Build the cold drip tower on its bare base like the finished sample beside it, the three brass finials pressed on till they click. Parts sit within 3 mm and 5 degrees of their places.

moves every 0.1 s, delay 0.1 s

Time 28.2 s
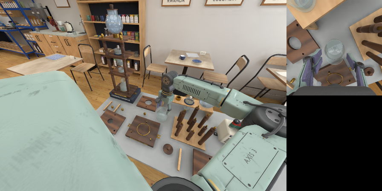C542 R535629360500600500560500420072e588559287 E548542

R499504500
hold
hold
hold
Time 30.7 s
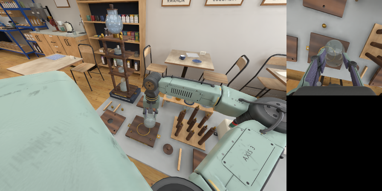C542 R508620339501600501599500486048e585555291 E548542

R473500478e492496510
R481504484e494499508
R491509492e497502505
R497512497
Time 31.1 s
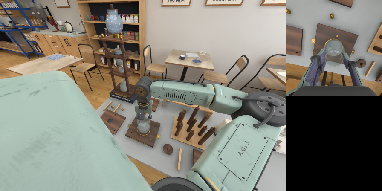C542 R500622332501600501599500487048e582554294 E548542

R499511500
R500507500
hold
hold
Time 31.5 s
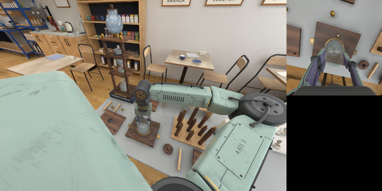C542 R500625332500600501599500487048e582556295 E548542

R500501500500500500514
hold
hold
hold
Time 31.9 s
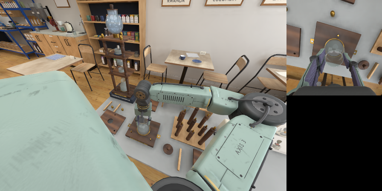C542 R500625332500600501599500487058e582556295 E548542

hold
hold
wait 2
R501486500
R504473500500501500484
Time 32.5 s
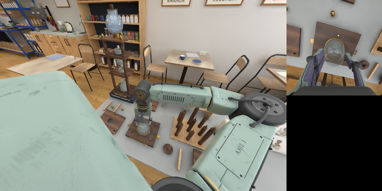C542 R500623332500600501599500487062e582555294 E548542

R518467502503505499500
R534472504505509498500e516484467
R546475505507512498500
R551476505508513497500
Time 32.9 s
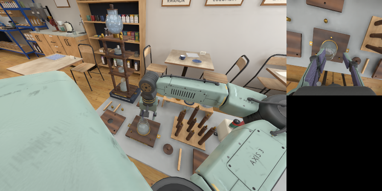C542 R512611334502600507597500476046e588549282 E548542

R552477505508513497500
R552478506508513497500
R551479506508513497500e511493458
R550479505508513496500
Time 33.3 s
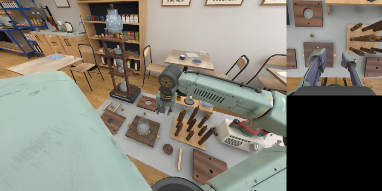C542 R531603336507598517592500461046e594548268 E548542

R552481505507513496500
R552484506507513496500
R546489505506512496500
R538493504506510496500e501498479
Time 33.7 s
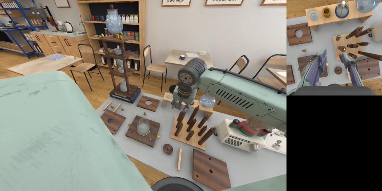C542 R554595338517595525582500443046e597547250 E548542

R522497502
R508499501501502498500
hold
R499500500
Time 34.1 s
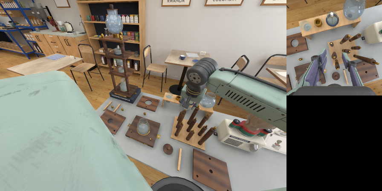C542 R560594338521594527579500439046e597547247 E548542

hold
hold
hold
R500510500500500500490
R501521500
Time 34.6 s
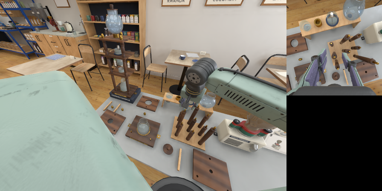C542 R560595338521594527579500439045e597547247 E548542

R501529501
R500530501e504511501
R499530500e503510501
R499528500e503511502
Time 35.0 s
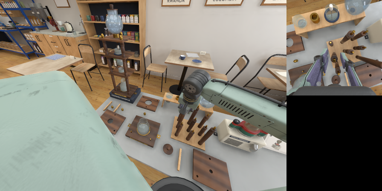C542 R560608339521594527579500439036e599552248 E548542

R500522500e503510501
R500514500500500500478
R500508499
R500504500
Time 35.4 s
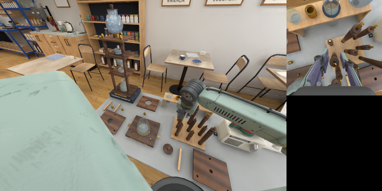C542 R560614338521594527579500439030e600555249 E548542

hold
hold
hold
R500494500500500500492
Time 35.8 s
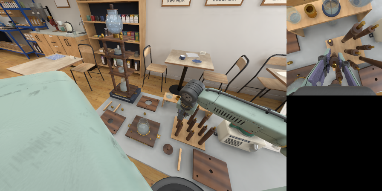C542 R560615339521594527579500438020e600555249 E548542

R498487500500499500500
R489480502500495500504
R477479504500490500500
R462480506500484500500e495490518
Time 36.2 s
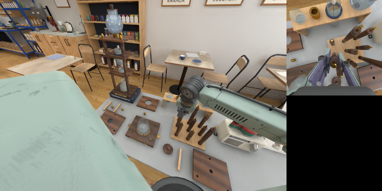C542 R555608339519594528583500444020e599553250 E548542

R452484507500480500500e494491525
R447486508500479500500e493493530
R446486509500478501500e491495533
R446486509500477501500e489495534
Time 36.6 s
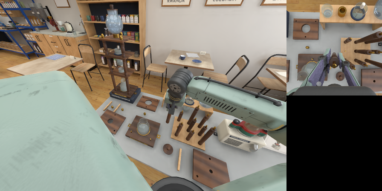C542 R538603342512594532594499466020e597550259 E548542

R447486509500477501500
R447487509501478500500
R449489508501479500500
R460496506500483500500
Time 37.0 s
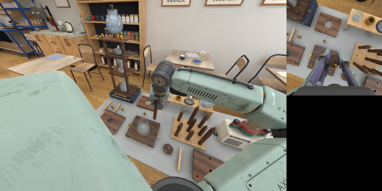C542 R516597346501594535600500497020e592548273 E548542

R473504504500488501500
R487506502500494501500
R494504501
hold
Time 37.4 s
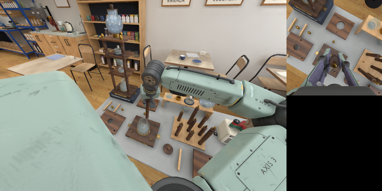C542 R506598347496594534599500512020e587549283 E548542

hold
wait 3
R499505499e500499499
R499512499e501500499
R500519499
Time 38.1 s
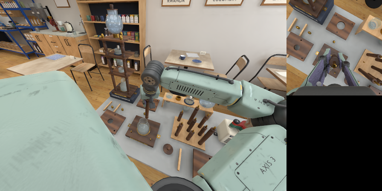C542 R506599347496594534599500512020e587549283 E548542

R500522499
R500521500
R500518500
R500514500
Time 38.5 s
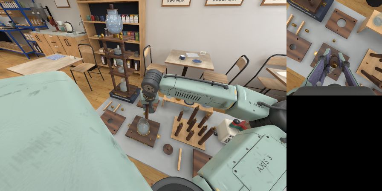C542 R506608347496594534599500512020e588553284 E548542

R500512500
R500507500
hold
R500501499500499500500
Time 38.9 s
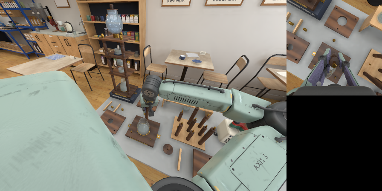C542 R506612347496594534599500512020e588554284 E548542

hold
hold
R500501500499500500515
hold
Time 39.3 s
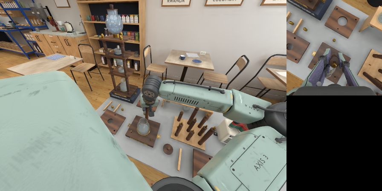C542 R506612347495594535599500513020e589554284 E548542

hold
hold
hold
hold
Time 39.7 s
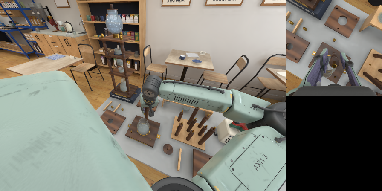C542 R506612347495594534599500513035e589554284 E548542

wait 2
R501494490
R503487478500500500510
R506482469e509489475
R511481466500501500500
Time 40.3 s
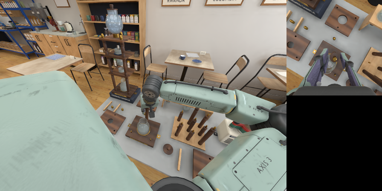C542 R506609341495594534599500513037e591552279 E548542

R525484471500503500500
R540489479500504500500
R549493484499504500500
R551494486499505500500
